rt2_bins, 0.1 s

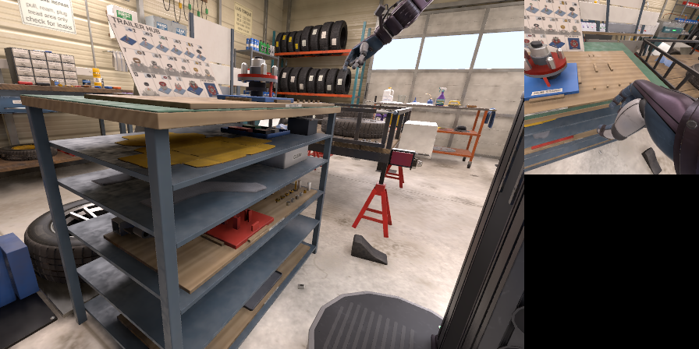R 349 -315 999, 27 45 -85, 80 -60 -6, 22, tips 13 15 105, 12 63 106, 5 37 63, -9 34 55, -18 33 50. Base. Camera 98 605 891, 51 -81 -30, -84 -55 5

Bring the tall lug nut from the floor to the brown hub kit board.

0 130 124 127 128 124 114 186 128 128 128 128 128 128 128 128 128 128 128 128 128 128 128 128 128 128
